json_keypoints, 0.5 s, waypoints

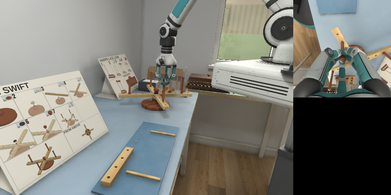R 548 69 194, 0 0 -100, 95 -31 0, 8, tips 0 -11 146, 11 -4 146, 8 11 146, -7 10 147, -10 -3 147. Camera -209 736 428, 77 -56 -31, -58 -81 4
{"arm": {"points": [548.2, 69.1, 314.2, 534.7, 73.6, 194.2, 561.8, 64.8, 194.2], "thumb": [0.0, -10.6, 146.3], "index": [11.5, -3.9, 146.2], "middle": [8.2, 11.0, 146.1], "ring": [-7.3, 10.0, 146.8], "little": [-10.2, -3.4, 146.9]}}

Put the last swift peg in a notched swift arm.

{"arm": {"points": [545.4, 69.8, 308.5, 537.8, 71.5, 188.3, 556.8, 65.4, 188.7], "thumb": [0.0, -2.6, 141.7], "index": [-0.5, 0.1, 138.7], "middle": [1.2, 1.9, 139.4], "ring": [0.6, -0.7, 139.0], "little": [1.3, 0.7, 139.9]}}
